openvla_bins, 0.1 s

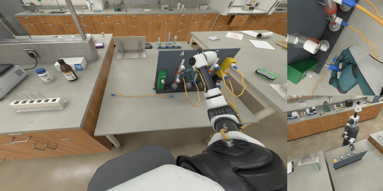R 286 -139 730, -70 23 68, 71 31 63, 3, tips 18 33 107, 18 58 107, 7 45 62, -10 43 56, -22 42 51. Base. Head -19 49. Camera 708, 0 -64 -77

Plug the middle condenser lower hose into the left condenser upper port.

133 122 127 126 132 135 0 128 128 128 128 128 128 128 128 128 128 128 128 128 128 128 128 128 128 128 128
